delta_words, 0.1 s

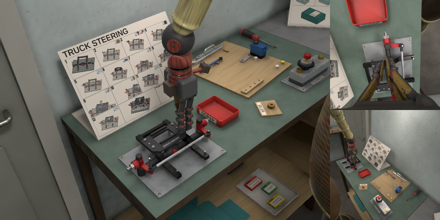R 6 663 787, 0 100 0, 54 0 -84, 7. Base. Camera 1621, -4 61 79, 100 7 0

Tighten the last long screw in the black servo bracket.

R up 1 near 2 cw 11 open 5 B500500500
